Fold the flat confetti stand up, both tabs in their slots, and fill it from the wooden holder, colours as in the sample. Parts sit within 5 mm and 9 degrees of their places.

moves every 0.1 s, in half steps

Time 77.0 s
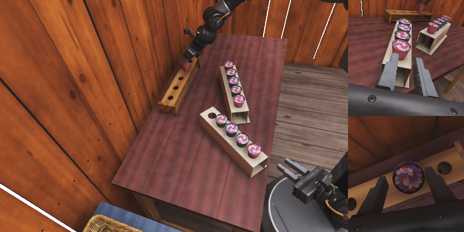C549 R488692511448580531551500586057e574596502 L567683348447521582584502554024e601639236

R482530512
R489516506
hold
R500500500
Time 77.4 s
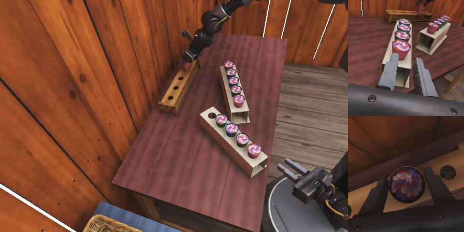C549 R486695512448580531551500586057e571600500 L567683348447521582584502554024e601639236

R502500501500500500497
hold
R500498500500500500497
hold
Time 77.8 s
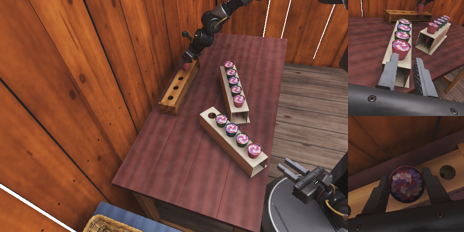C549 R486695512448580531551500586051e571600500 L567683348447521582584502554024e601639236

R500498500500500500497
R500500500
hold
hold
hold
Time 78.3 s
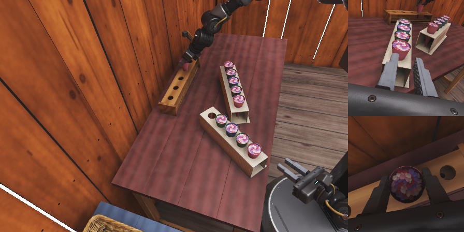C549 R486695512448580531551500586050e571600500 L567683348447521582584502554024e601639236

R500474500
R500446500
R502420501
R503404497
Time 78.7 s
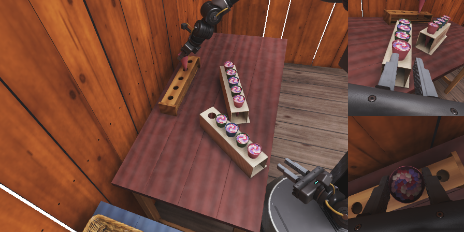C549 R486682512448580531551500586050e574595502 L567683348447521582584502554024e601639236

R503396493500496500500
R504398480500488500500
R510416448500468500500
R518438417500448500500
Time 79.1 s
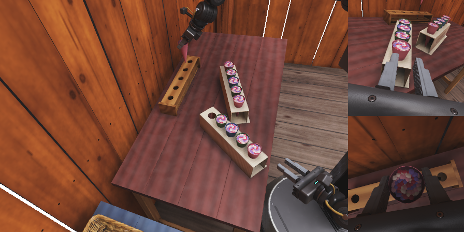C549 R488662504443579522536500593050e582586507 L567683348447521582584502554024e601639236

R525466398500436500500
R528488391498430499500
R530500385498428499500
R531502383498428499500
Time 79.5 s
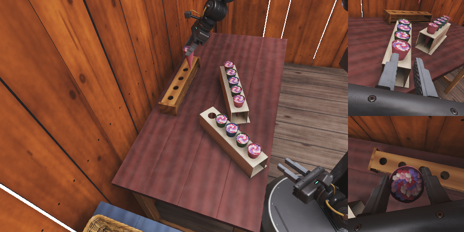C549 R494659481440580492486500599050e589582510 L567683348447521582584502554024e601639236

R533502384500428500500
R535502385500428500500
R537502384498426499500
R537500384498426499500
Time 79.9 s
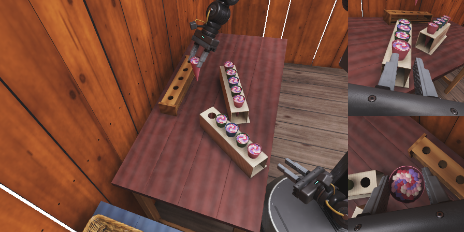C549 R502659457453580463437499578050e588582510 L567683348447521582584502554024e601639236

R539500386498428499500
R540502389498428499500e449514482
R538500393500428500500
R538500393500428500500
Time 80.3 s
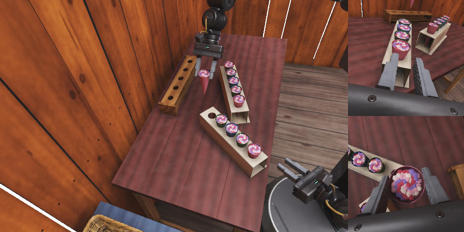C549 R511659433479580444406499535050e578586506 L567683348447521582584502554024e601639236

R540512400501434498500
R534522414501442498500
R521536448500464500500
R508546480
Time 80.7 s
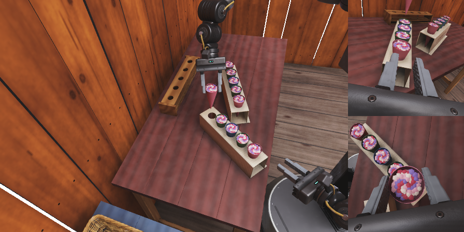C549 R517665418499580440400499500050e565591497 L566683348447521582584501554024e601639236

R504532500
hold
R499500502
hold
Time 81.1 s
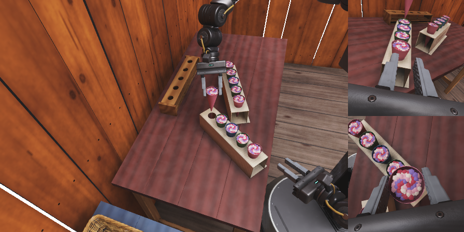C549 R517668418499580440400499501050e564592497 L567683348447521582584502554024e601639236

R498504499
R499524502
R499548502
R498572499
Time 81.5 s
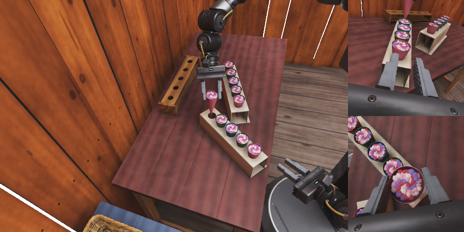C549 R517675418499580440400500501050e563595496 L567683348447521582584502554024e601639236

R498586499
R500586500
R500576500500500500500
R500554500
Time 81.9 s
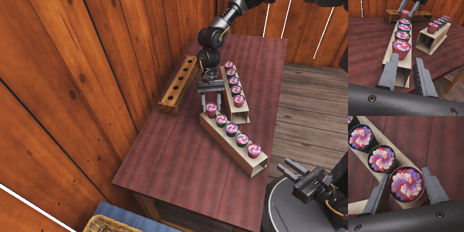C549 R516693418500580440400500501050e561603491 L567683348447521582584502554024e601639236

R502538501
R502518501
R500506500500500500513
hold
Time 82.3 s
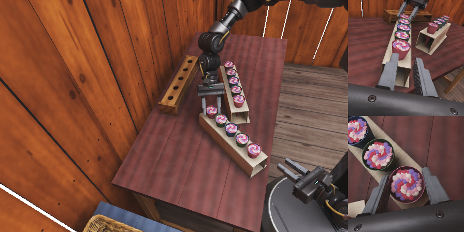C549 R516696418500580439400500500053e560606490 L567683348447521582584502554024e601639236

hold
hold
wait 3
R500498500
R501498503
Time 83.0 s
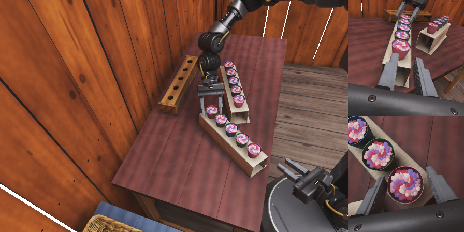C549 R516696418499580439400500501063e560606490 L567683348447521582584502554024e601639236

hold
hold
hold
R501478503
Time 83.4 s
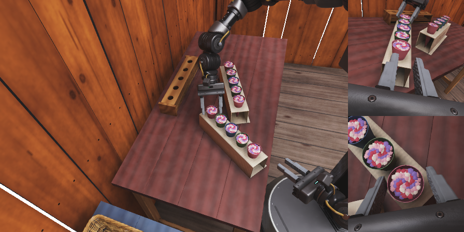C549 R517696418500580439400500501063e561606490 L567683348447521582584502554024e601639236

R502456507
R499436513
R500424517
R499414523
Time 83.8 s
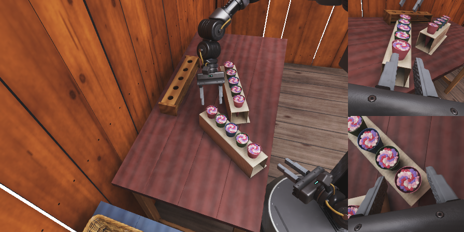C549 R516681422499580440400500501063e563599494 L567683348447521582584502554024e601639236

R500410532
R501410537
R502416539
R500432532
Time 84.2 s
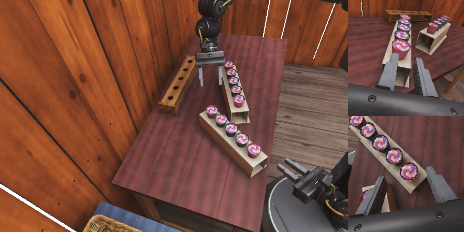C549 R517663430499580440400499501063e569590500 L567683348447521582584502554024e601639236

R502452522
R500476511
hold
hold
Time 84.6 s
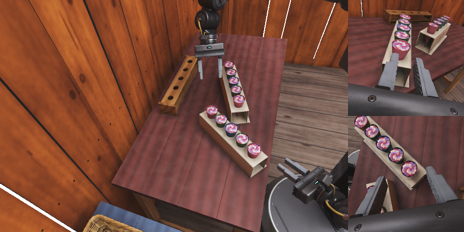C549 R517658432499580439400500501063e571587502 L567683348447521582584502554024e601639236

hold
hold
hold
hold
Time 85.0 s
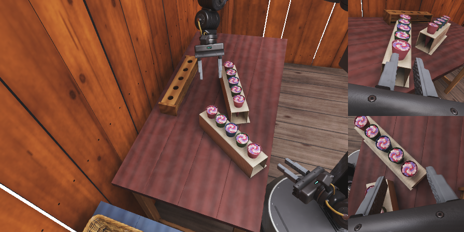C549 R517658432500580439400500501063e571587502 L567683348447521582584502554024e601639236

hold
hold
hold
hold
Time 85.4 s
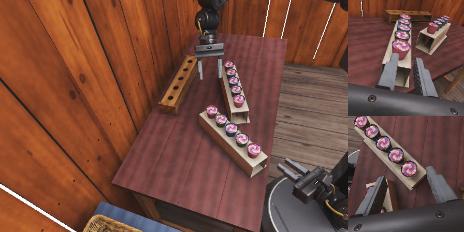C549 R516658432500580439400500501063e571587502 L567683348447521582584502554024e601639236

done
